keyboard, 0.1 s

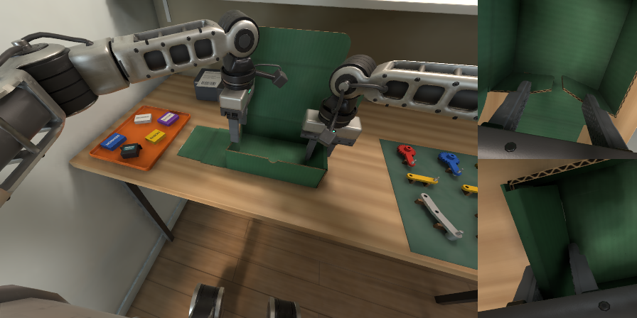R 199 362 329, 0 100 1, -96 -1 28, 26. L 0 310 380, 1 100 1, -28 2 -96, 62. Base. Head 9 49. Camera 391, 0 75 66, 100 0 0

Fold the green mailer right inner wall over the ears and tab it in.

R> d1 s1 x10 L> z2
